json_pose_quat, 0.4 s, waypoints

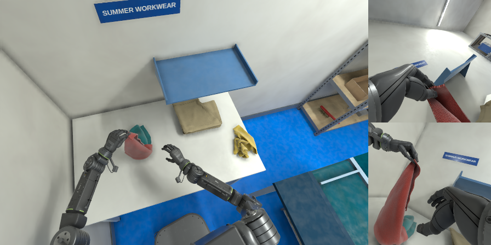R 539 -88 202, 62 41 -67, 74 -3 67, 52, tips 13 7 105, 18 72 105, 3 72 105, -10 73 102, -23 74 92. L 661 53 356, 42 -78 -47, -23 41 -88, 0, tips 13 -31 106, 19 -44 106, 2 -41 106, -10 -39 102, -23 -40 91. Base. Camera 219 26 1214, 39 -26 -88, -46 -89 6
{"right": {"position": [0.539, -0.088, 0.202], "rotation": [0.108, 0.600, 0.688, 0.394], "gripper": 0.052, "thumb": [0.013, 0.007, 0.105], "index": [0.018, 0.072, 0.105], "middle": [0.003, 0.072, 0.105], "ring": [-0.010, 0.073, 0.102], "little": [-0.023, 0.074, 0.092]}, "left": {"position": [0.661, 0.053, 0.356], "rotation": [0.125, -0.212, 0.831, -0.498], "gripper": 0.000, "thumb": [0.013, -0.031, 0.106], "index": [0.019, -0.044, 0.106], "middle": [0.002, -0.041, 0.106], "ring": [-0.010, -0.039, 0.102], "little": [-0.023, -0.040, 0.091]}, "base": [0.000, 0.000, 0.000]}

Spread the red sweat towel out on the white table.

{"right": {"position": [0.562, -0.093, 0.192], "rotation": [0.032, 0.660, 0.620, 0.423], "little": [-0.023, 0.075, 0.092]}, "left": {"position": [0.676, 0.035, 0.359], "rotation": [0.136, -0.232, 0.826, -0.495], "thumb": [0.018, -0.069, 0.085], "index": [0.015, -0.022, 0.095], "middle": [0.004, -0.031, 0.100]}}
